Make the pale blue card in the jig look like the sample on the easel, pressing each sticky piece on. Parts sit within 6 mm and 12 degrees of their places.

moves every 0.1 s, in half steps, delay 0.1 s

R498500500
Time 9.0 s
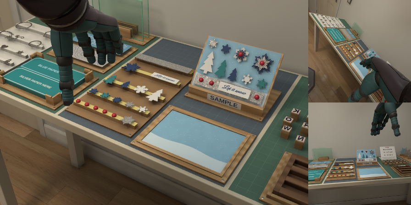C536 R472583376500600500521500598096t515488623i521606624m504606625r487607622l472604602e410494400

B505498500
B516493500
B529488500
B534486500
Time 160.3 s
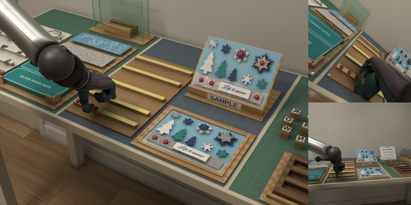C536 R460661463503600505555494583009t517530606i518564608m506544574r490540566l478539560e385574485

hold
Rt500505500i501495500
hold
Ri501495500
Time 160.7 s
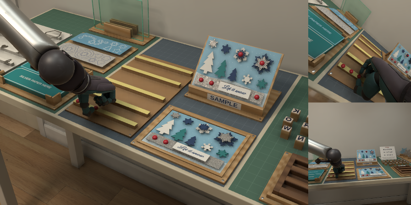C536 R460663463503600505555494583005t517532607i518561608m506544574r490540566l478539560e385575484

Rt500499500i500495500
Rt500497500i500495500
Rt500499499i500498499
Rt501503498i501497497m500500498r500500498l501500498
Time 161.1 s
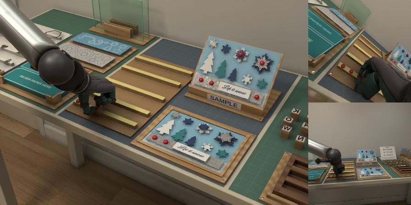C536 R460663463503600505555494583003t517532607i518557609m506544574r490540566l478539560e385575484

Rm500500497r500500497
Rt500504499i500496498m500500497r500500497l501500497
Ri501495498m500500497r500500497
Rt500503499i501496499m500500497r500500497l500500498
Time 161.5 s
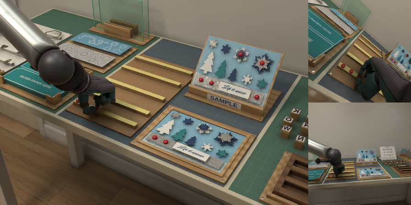C536 R460663463503600505555494583001t518534606i518557608m507544571r490540563l479540557e385575485

R500494498t500502499i501497499m500500497l500500498
R500488498m500500497r500501498
R500478498l500501498
R504466496l500501499
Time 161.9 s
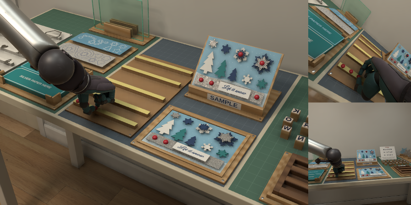C536 R460662463503600505555494583001t518534606i519557608m507544567r490540560l479540555e385574485

R520462484r499501500
R544460468
R572462447
R596466432e609512477
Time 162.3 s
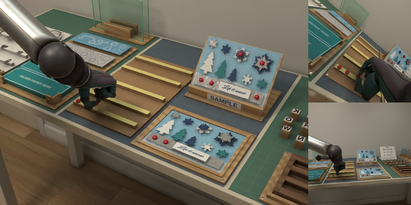C536 R463657461503600505555494583001t518534606i519557608m507544566r490541560l478541554e390572484

R609472421e624522467
R616480416
R618486412
R620490412
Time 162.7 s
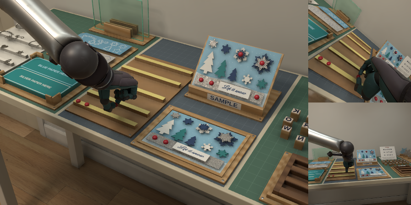C536 R477653451503600505555494584001t518534606i519557608m507544566r490541560l478541554e404574480

R620494412r500501499e626522431
R620498412t500503498i500496497l500500499e621526422
R620502412500500498500t500504498i500495497m500501498r500501498l500501498e613526418
R618506412r500501498e608522411
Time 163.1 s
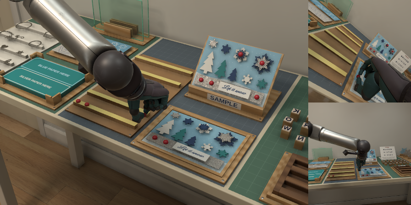C536 R498652437503600505555494584001t518534606i519557608m507544566r490542559l478541553e428578467

R618510412t500505497i501494497m500501498r500501498e603518404
R618514412m500500498l500500499e598522396
R616520414t500507497i501493497e590522391
R613524418m500500499r500500499e583526384
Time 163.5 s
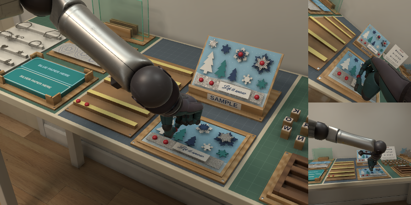C536 R514653425503600505554494584001t518534606i518556608m507545564r490543557l478542552e440580456

R600528426e568528391
R583528438
R553522459
hold
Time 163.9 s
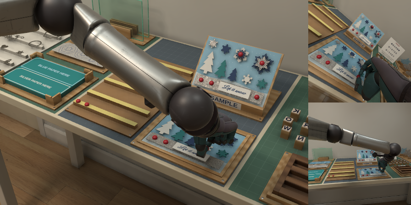C536 R531658413503600505554494584001t518534607i518556609m507545563r490543556l478541551e453585437

R509504491
Rt500505498i501495497
Rt500503498i501496498m500500501r500500501
Rm500500502l501500501
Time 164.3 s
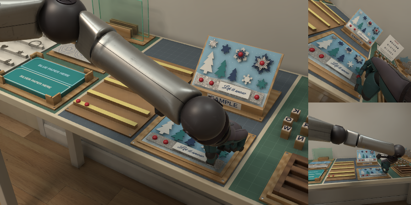C536 R533659411503600505555494584001t517534607i518556609m507545563r490543556l478541551e453585435

Rm500499503r500499502l501499502
Rr500499502
hold
R496496500
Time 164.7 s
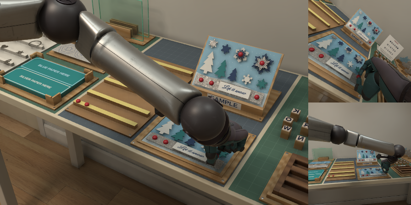C536 R534659411504600505555494584001t517534606i519556609m507544566r490542559l478540553e453585435

hold
hold
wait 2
R498514500
R498528500
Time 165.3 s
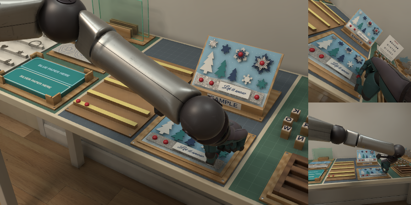C536 R533659411504600505555494584001t517534606i519556609m507544566r490542559l478540553e453585435

R498534500
R498528498
R498516500
Rt500502499i500497498m500500501
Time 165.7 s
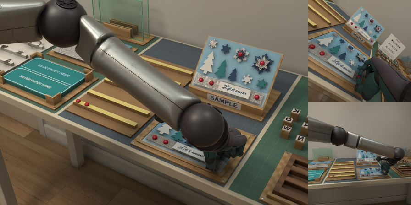C536 R533664411503600505555494584001t517534606i519556609m507544566r490542559l478540553e453587434

Rt500501500i500499500
Rt500499500i500501500m500500499
Rt500496500i500503500m500500499
Rt500494500i500506500
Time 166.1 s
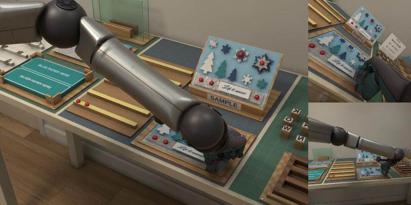C536 R533664411504600505555494584003t517532606i519557609m507544566r490542559l478540553e453587434

Rt500496501i499507500m500500501r500500501l500500501
Rt500498500
hold
R498496498
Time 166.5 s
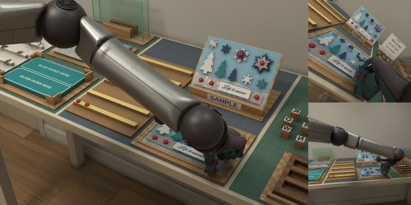C536 R533664411504600505555494584010t517529606i518564609m507544566r490542560l478540554e453587434

R500486498498500502500t500501500m500500503r500499502l500500501
R498474498493500505500t500502500i500499499m500500504r500499503l500500502
R490472485489500509500m500500505r500498503
R481480474485500510500m500500504r500499503l500500502e497500508
R481494472m500500503r500500502
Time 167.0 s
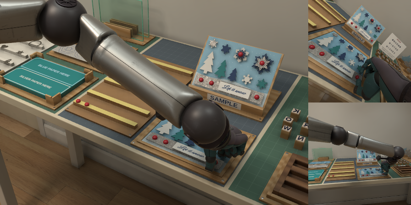C536 R533662410501600502555498584008t517530606i518564608m507544571r490540563l478540556e453586435

R486504480r500500502l500500502
R493514491r500500502
R496516496m500500501l501500501
R498514498l501499502
